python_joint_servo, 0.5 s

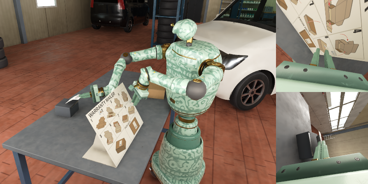R joints 90 25 -121 73 11 -72 60, 739 -226 934, 97 -18 -13, 12 -8 99, 0. L joints 100 37 -92 112 107 -80 104, 481 69 987, 18 -32 -93, 5 -94 33, 16. Torso joints 306. Base. Camera 959 1059 1571, -41 -81 -43, -90 43 4
right.servo_j([1.572, 0.428, -2.117, 1.272, 0.195, -1.263, 1.047])
right.gripper.move(0.000)
left.servo_j([1.743, 0.643, -1.614, 1.950, 1.872, -1.390, 1.808])
left.gripper.move(0.016)
torso.move(0.306)
base.move(0.000, 0.000, 0.000)

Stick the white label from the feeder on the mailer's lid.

right.servo_j([1.815, 0.534, -2.074, 1.547, 0.423, -1.241, 0.828])
